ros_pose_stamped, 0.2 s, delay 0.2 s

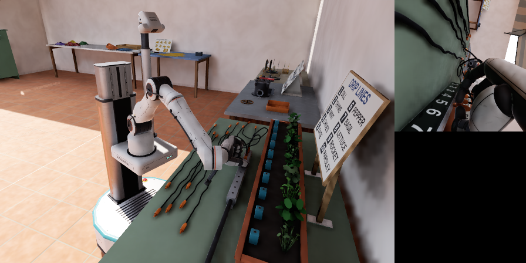R 669 149 850, 44 77 -46, -85 52 6, 0, tips 22 51 155, 31 76 158, 9 64 89, -15 61 79, -31 59 72. Base. Camera 1108 -687 1420, -60 68 -43, 74 67 3
pose: {position: {x: 0.6686, y: 0.1487, z: 0.8497}, orientation: {x: -0.403, y: 0.753, z: 0.276, w: 0.440}}
gripper: {position: 0.0000}
thumb: {thumb_x: 0.0219, thumb_y: 0.0514, thumb_z: 0.1546}
index: {index_x: 0.0310, index_y: 0.0763, index_z: 0.1578}
middle: {middle_x: 0.0093, middle_y: 0.0642, middle_z: 0.0892}
ring: {ring_x: -0.0145, ring_y: 0.0606, ring_z: 0.0793}
little: {little_x: -0.0311, little_y: 0.0591, little_z: 0.0720}
base: {forward: 0.0000, left: 0.0000, turn_left: 0.000}

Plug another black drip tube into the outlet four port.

pose: {position: {x: 0.6708, y: 0.1508, z: 0.8425}, orientation: {x: -0.341, y: 0.783, z: 0.237, w: 0.463}}
thumb: {thumb_x: 0.0274, thumb_y: 0.0657, thumb_z: 0.1476}
index: {index_x: 0.0297, index_y: 0.0614, index_z: 0.1491}
ring: {ring_x: -0.0149, ring_y: 0.0611, ring_z: 0.0790}
little: {little_x: -0.0304, little_y: 0.0590, little_z: 0.0720}
base: {forward: 0.0000, left: -0.0002, turn_left: 0.000}
